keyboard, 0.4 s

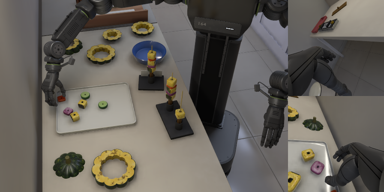R -344 987 999, 26 96 -14, -47 0 -88, 47, tips 13 9 104, 20 69 105, 5 69 105, -8 34 55, -18 33 50. L 437 964 799, 0 100 0, 31 0 95, 81, tips 13 10 103, 18 -89 104, 3 -90 105, -11 -90 102, -24 -88 86. Base. Camera 1850, 0 70 72, 100 0 0

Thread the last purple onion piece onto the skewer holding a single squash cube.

R> d14 f11 s8 e1
